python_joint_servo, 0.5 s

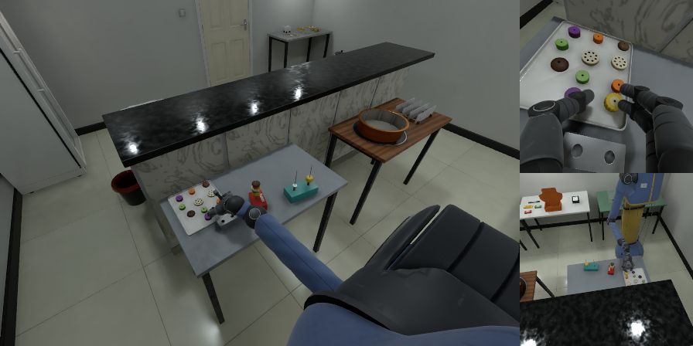R joints 2 18 -3 99 -14 -53 105, 830 -363 67, 72 -4 -69, 10 -98 17, 41, tips 0 -32 176, 15 32 178, -15 32 177. Torso joints 934. Base. Head -38 42. Camera 120 -59 956, 58 -46 -67, -62 -78 0
arm.servo_j([0.035, 0.320, -0.049, 1.733, -0.247, -0.927, 1.832])
arm.gripper.move(0.041)
arm.move_thumb(0.000, -0.032, 0.176)
arm.move_index(0.015, 0.032, 0.178)
arm.move_middle(-0.015, 0.032, 0.177)
torso.move(0.934)
base.move(0.000, 0.000, 0.000)
head.move(-0.671, 0.733)

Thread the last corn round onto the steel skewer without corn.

arm.servo_j([0.112, 0.364, -0.338, 1.697, 0.444, -1.065, 1.741])
arm.gripper.move(0.046)
arm.move_thumb(0.000, -0.035, 0.176)
arm.move_index(0.015, 0.034, 0.178)
arm.move_middle(-0.015, 0.034, 0.178)
